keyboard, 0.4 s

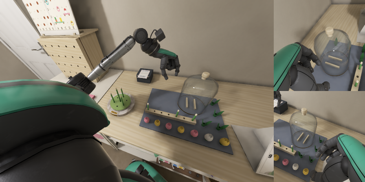R 359 218 74, -41 91 12, 29 0 96, 30, tips 15 24 125, 21 69 126, 4 70 125, -12 70 122, -28 72 109. L 140 264 365, 19 92 -35, -91 2 -42, 25, tips 15 -19 124, 16 -75 126, 6 -43 74, -10 -40 66, -22 -39 60. Base. Head 42 38. Camera 502, -7 69 72, 100 10 0

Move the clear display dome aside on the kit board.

R> x1 L> d85 r29 w3 k2 q8 x1
